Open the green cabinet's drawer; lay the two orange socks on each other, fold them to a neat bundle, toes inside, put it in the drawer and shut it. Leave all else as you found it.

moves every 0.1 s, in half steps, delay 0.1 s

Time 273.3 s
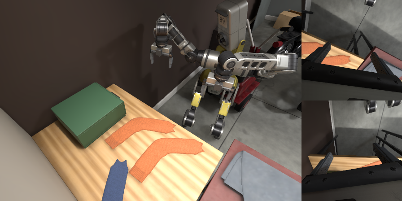C546 R513641462500600500590500456110e521602532 L576644392500600500590500456110e646601402

hold
R500496500 L500496500
R500482500e500482500 L500482500e500482500
R500466500e500464500 L500466500e500464500
R500456500e500456500 L500454500e500456500
R500450500e503454499 L500448500e499456502
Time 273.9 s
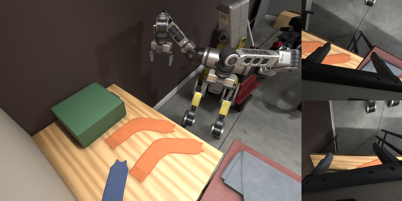C546 R513635462500600500590500456110e521598532 L576639392500600500590500456110e646597402

R500452500e503456499 L500452500e499456502
R500458500e500460500 L500458500e500460500
R500460500e500462500 L500462500e500460500
R500462500e500462500 L500464500e500462500
R500468500e497464501 L500468500e501464498
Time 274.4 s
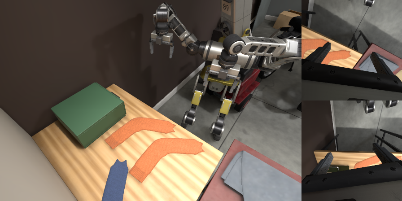C546 R513623462500600500590500456110e521586532 L576626391500600500590500456110e646586402

R500480500e497472503 L500480500e501470496
hold
hold
hold
hold
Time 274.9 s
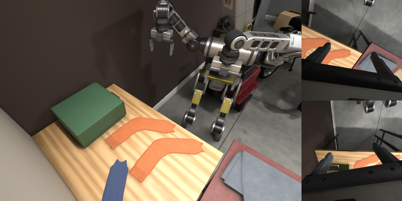C546 R513619462500600500590500456110e521580532 L576623391500600500590500456110e646580402

hold
E506505
E528521
E560545
E593569
E615586
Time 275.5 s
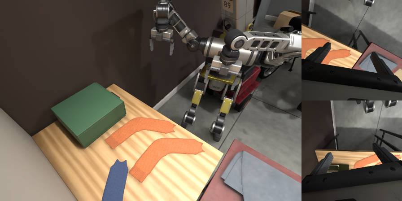C546 R513619462500600500590500456110e521580532 L576623392500600500590500456110e646580402

E623591
E614585
E590567
E555541
hold
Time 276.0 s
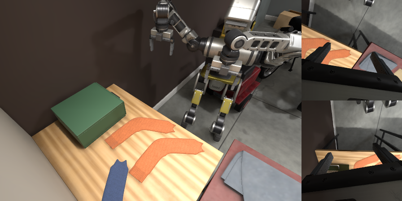C546 R513619462500600500590500456110e521580532 L576623391500600500590500456110e646580402

hold
hold
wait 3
L500498500
R500490500e500490500 L500490500e500490500
R500476500e500476500 L500476500e500476500
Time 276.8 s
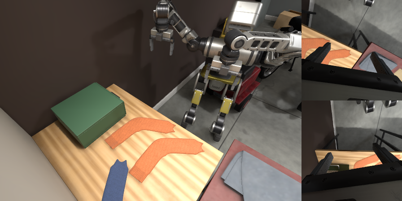C546 R513619462500600500590500456110e521579532 L576622391500600500590500456110e646579402

R500462500e500464500 L500462500e500464500
R500452500e502456499 L500452500e498458501
R500450500e502454499 L500450500e499456503
R500456500e500458500 L500456500e498458501
R500460500e500460500 L500460500e500460500
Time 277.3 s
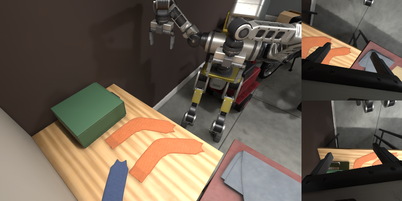C546 R513608462500600500590500456110e521570532 L576612391500600500590500456110e646570402

R500460500e500460500 L498460501e500460500
R500460500e500460500 L500460500e500460500
R500466500e498462501 L500466500e501462497
R500478500e496468502 L500478500e503466496
hold
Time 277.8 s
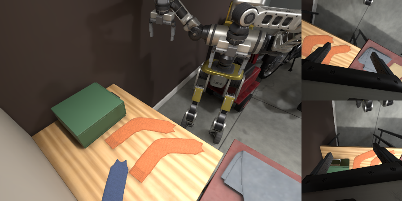C546 R513597462500600500590500456110e521559532 L576601392500600500590500456110e646559402

R500500500
hold
hold
hold
R500496500 L500496500
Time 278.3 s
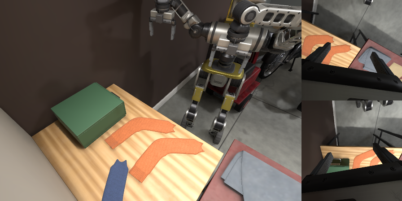C546 R513596462500600500590500456110e521557532 L576600392500600500590500456110e646557402

R500486500e500486500 L500486500e500486500
R500470500e498470501 L500470500e500470500
R500460500e500460500 L500460500e500460500
R500462500e498460501 L500462500e502460499
R500474500e498472501 L500472500e502470499
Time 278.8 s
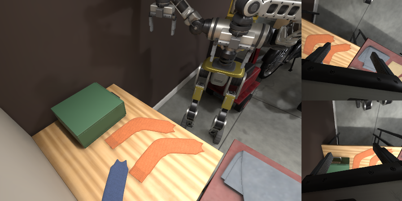C546 R513588462500600500590500456110e521549532 L576592392500600500590500456110e646549402

R500490500
hold
hold
hold
hold
B504500494
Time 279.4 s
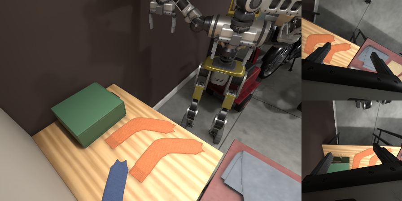C546 R513587462500600500590500456110e521548532 L576590392500600500590500456110e646547402

B514500479
R497500499 B527499462
B536498450
L495502499 B538498447
B532499453
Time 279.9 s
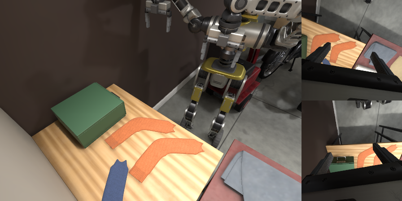C546 R504587465500600500583500445110e521548534 L558590387500600500584500445110e626547387

R502498503 B522499467
L504498502 B509500486
R503498500 L504498499
hold
hold
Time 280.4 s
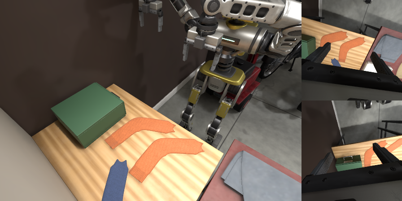C546 R498587468500600500579500438110e521548535 L546590386500600500579500438110e617547382

hold
hold
hold
hold
R496502501
R482506503496496501500
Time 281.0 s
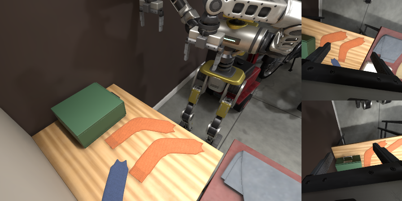C546 R499587468500600500579500438110e521548535 L547590386500600500579500439110e618547382

R466510509490492503500e493520518
R451518512485490504500e493528523
R438526515484486505500e488540527
R425536518482482509500e482552529
R416550519481478512500e479562529
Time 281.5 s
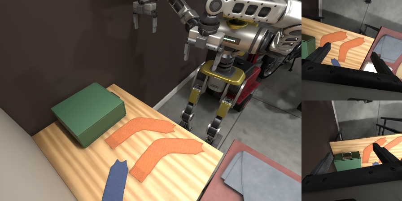C546 R488591471498599490584496445110e518555540 L547590386500600500579500439110e617547382

R412564517484472515500e476570524
R410576512486466518500
R413588502489462519500
R419598490494458522500e466580496
R426602476497452525500e463584485
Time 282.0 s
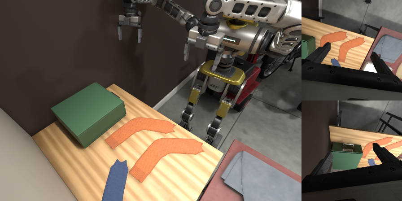C546 R462612474489595472597504476110e509579545 L546590386500600500579500439110e617547382

R438602462501446527500e463580475
R450598448505444529500
R459590438509444531500
R470580432512444531500e469552453 Le502500499
R478566429512446531500e473540452
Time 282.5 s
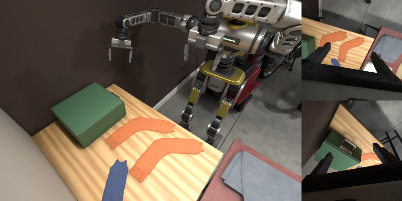C546 R448637463482593468594526523110e501596538 L546590386500600500579500439110e617548382

R482550431511450530500e477530454
R489542440511456524500e482520461
R494528449509464521500
R497516464505474516500
R498510478503486510500
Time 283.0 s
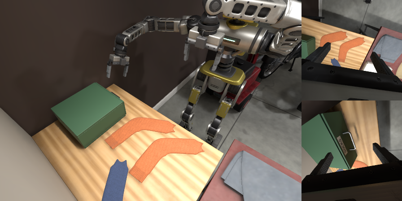C546 R444651444473590467563543565110e495604524 L546590386500600500579500439110e617548382

R499504493502494503500
hold
hold
hold
R498522494500502500478
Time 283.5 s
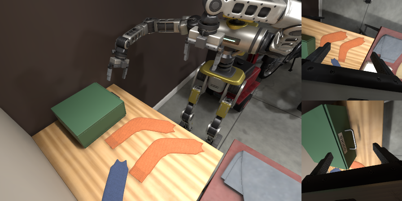C546 R444652443472590467558544569110e495605524 L546590386500600500579500439110e617548382

R493546488500502500460
R489566483498500501460
R488576481498500501464
R487576480
R486570478
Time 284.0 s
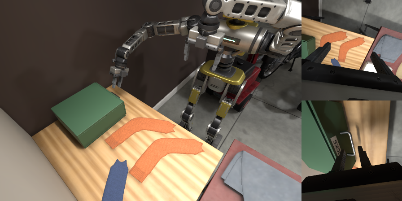C546 R441669438471590466559544568034e494612518 L546590386500600500579500439110e617548382

R485560481
R485548484e497514470
R487534487e498510474
R493520491
R498512497
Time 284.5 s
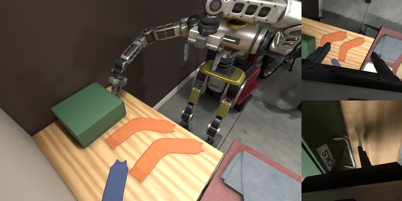C546 R437682434471590466559544568034e493617510 L546590386500600500579500439110e617547382

hold
R500500500
R500500500500500500466
hold
hold
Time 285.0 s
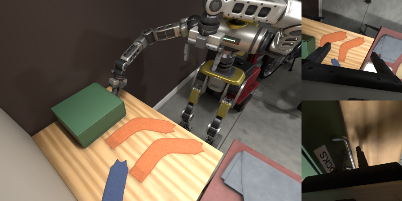C546 R437682433471590466558545568009e494617510 L546590386500600500579500439110e617547382

hold
R502502503
R516502518
R533502535
R546502553
R553502562
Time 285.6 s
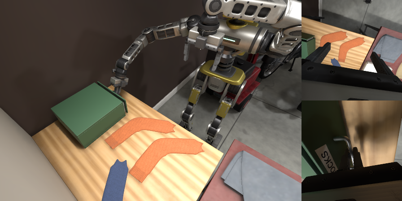C546 R441682438470589466558545568009e495614519 L546590386500600500579500439110e617547382

R557502567
R558502569
R558502569
R557502567
R555502564
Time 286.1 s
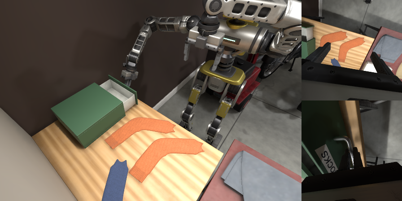C546 R457682456470589466558545568009e501601536 L546590386500600500579500439110e617547382

R551502562
R542502551
R529502538
R516502521
hold
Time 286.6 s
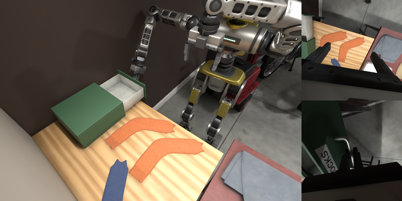C546 R468682469471589466558545568009e505591543 L546590386500600500579500439110e617547382

hold
hold
R500502503502502499524
hold
hold
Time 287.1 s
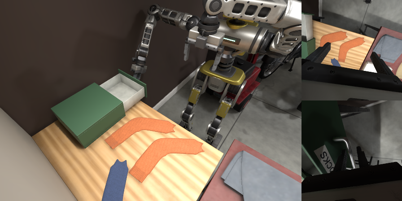C546 R468682470471590467558544568034e505591543 L546590386500600500579500439110e617547382

hold
R501488502503500498500
R506468508508500494500
R516442505512502493500
R526414495518504491500
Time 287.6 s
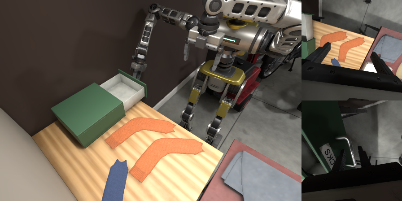C546 R469677471473592471560540569033e506589544 L546590386500600500579500439110e617547382

R527402476524506492500
R522402460527510492500
R512420440527514492497
R497450418524518492500e434598386
R488472403522522493500
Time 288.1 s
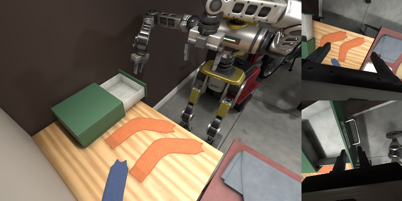C546 R475653458481598497571516569030e498602530 L546590387500600500579500439110e617547382

R483478394522522493500
R487484399522522493500
R490488419516518495500e486500377
R493492445510514497497e493478422
R495494474e497482460
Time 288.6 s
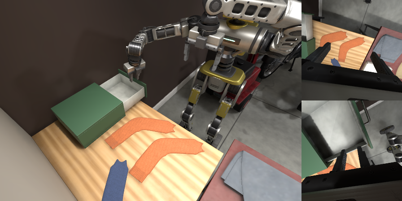C546 R471648435487598516582501557029e491610498 L546590386500600500579500439110e617547382

hold
R500502500500500500500
hold
hold
hold
B501500500
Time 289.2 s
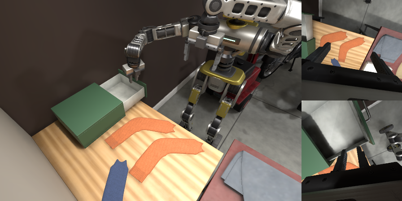C546 R471648433488598517583500556027e490608493 L546590386500600500579500439110e617547382

B509500501
B521500503
B534500504
B545500506
B554500507
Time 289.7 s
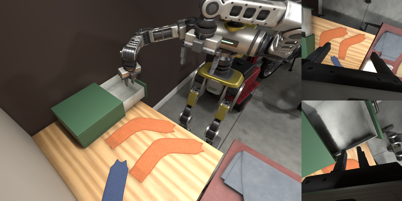C546 R463648420488598517582501557027e481608481 L539590375500600500580500440110e610547371

B559501507
B561501507
B560500507
B556500507
B549500506
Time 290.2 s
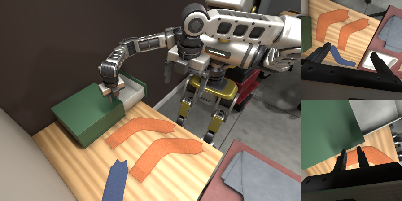C546 R445648389487598517581500559027e461608451 L522590346500600500581500442110e593547345

B540500505
B528500504
B515500502
B504500504
B499500517
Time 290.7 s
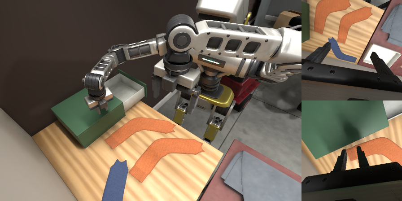C546 R437648376487598517580500560027e453608437 L515590334500600500582500443110e586547334

B499500535
R502500496 L502500496 B500500547
B501500546
B501500534
L499500503 B500500516
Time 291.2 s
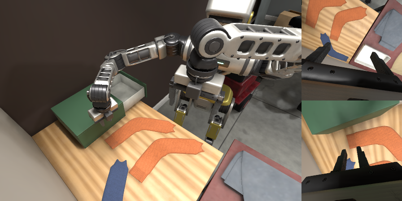C546 R446648357485598515571500571027e453608422 L529590326500600500589500455110e598547335

R497500504
hold
L498500501
hold
hold
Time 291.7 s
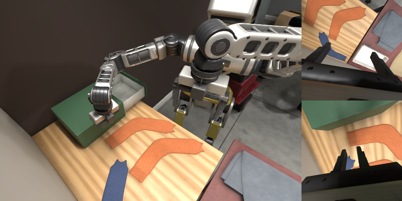C546 R447648356485598514570501572027e453608419 L530590326500600500590500456110e600547336

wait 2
R501500497
R504500494500498500500e499490498
R505500493500496500500e497478495
R506498490500496500500e496468497
R506500490500496500500e497466495
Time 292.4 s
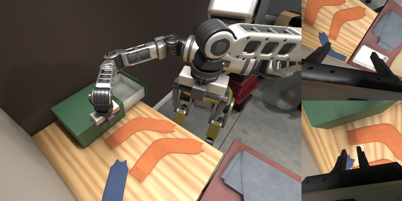C546 R448648354484598514568500573027e452604418 L530590326500600500590500456110e600547336

R504500494500496500500e497464499
R501502497e496458502
R498502501e496458502
R494500505500502500500e498460505 Le502498499
R491500509500504500500e500460504
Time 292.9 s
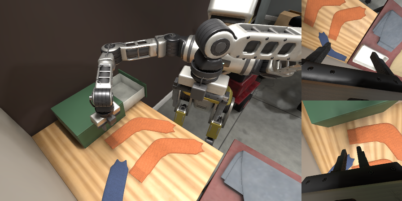C546 R448648353484598514567500574027e452595418 L530590326500600500590500456110e600547336

R489502510499506498500e501464506
R489500510499506498500e501472506
R491500509500506500500e501482502
R495500504e501490502
hold
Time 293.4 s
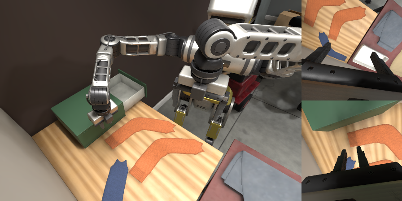C546 R445648356485598515571500571027e452586420 L530590326500600500590500456110e600548336

hold
R500500500
L499508503499500498500
L495526507500496496500
L489554514497494490500e479524488
L484580526496492487500e468542480
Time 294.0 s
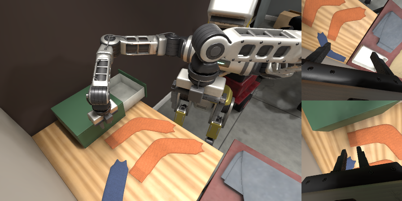C546 R445648356485598515571500571027e452586420 L529596327504600499591496458110e598550335

L482600540495490485500e459554480
L480614554493490486500e453568481
L479620570493492490500e449578482
L479618586493492495500e447588488
L481610598494492501500e451590495
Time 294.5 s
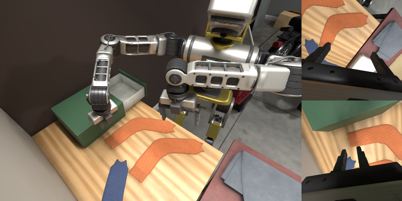C546 R445648356485598515571500571027e452586420 L524624342515599494593484466110e588565331

L483594606497492508500e456590501
L484576610502492513500e463584507
L487558606505490515500e469580510
L490538594508490516500e477572511
L493524577509492514500e481552511
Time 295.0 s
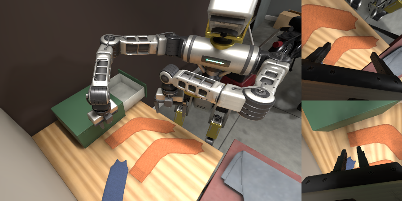C546 R445648356485598515571500571027e452586420 L519647373505600496597494475110e575593332

Re500502500 L494514556507494510500e487536511
L497506530e495520504
hold
L500500500503500501500
hold
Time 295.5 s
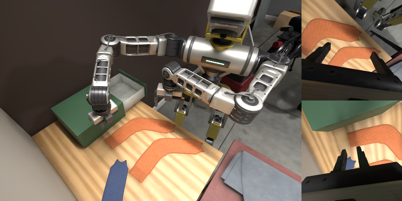C546 R445648356485598515571500571027e452586420 L518649381500600500597500478110e573597334

L500500500500500500500
R500508500 L500508500500500500467
R500536500 L500536500
R500566500 L500566500500500500460
R497594499e500530487 L501594497497500499460
